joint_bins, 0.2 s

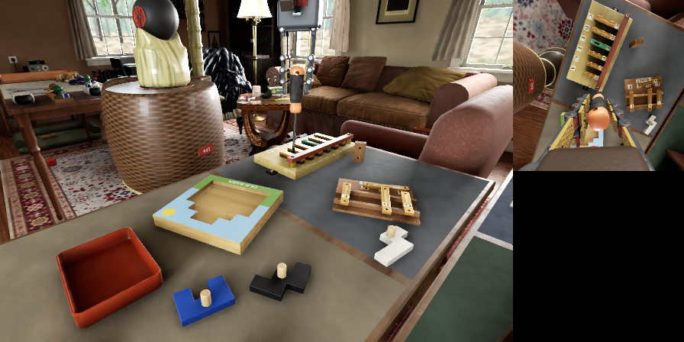R joints -8 -9 45 99 0 45 -97, 485 66 244, 1 0 -100, 97 26 1, 35. Torso joints 249. Camera 850 -544 348, -57 70 -43, 78 63 -1

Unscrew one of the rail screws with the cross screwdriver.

129 129 127 128 129 128 217 51 128
